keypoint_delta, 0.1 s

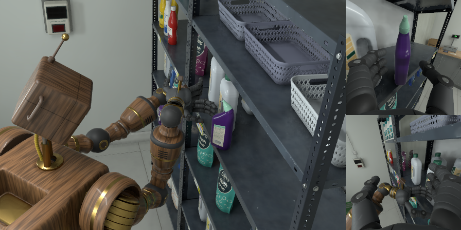R 67 816 1453, 20 0 98, 98 -1 -20, 109, tips 0 -65 145, 23 62 147, 0 62 147, -23 62 147. L 167 976 1480, 80 0 -60, -60 0 -80, 73, tips 0 46 145, 23 -44 146, 0 -44 146, -23 -44 146. Camera 1094, 2 55 83, 100 -3 0

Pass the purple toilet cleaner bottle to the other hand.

R500500500504500498495501500t500500500i500500500m500501500r500500500 L523498484505500505497500495t500497500i500503500m500503500r500503500
